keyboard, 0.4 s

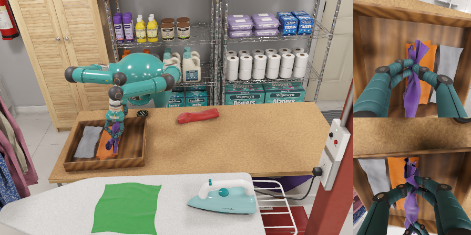R -380 989 1417, -18 98 -6, 98 18 3, 0, tips 0 -6 142, 12 9 145, -12 8 144. L -377 990 1253, -17 97 -17, -98 -17 -3, 0, tips 0 9 143, 12 -6 145, -12 -7 145. Base. Camera 1102, -3 58 81, 100 5 0

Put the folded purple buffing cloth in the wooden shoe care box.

R> d27 f18 w1 L> d27 f19 w2
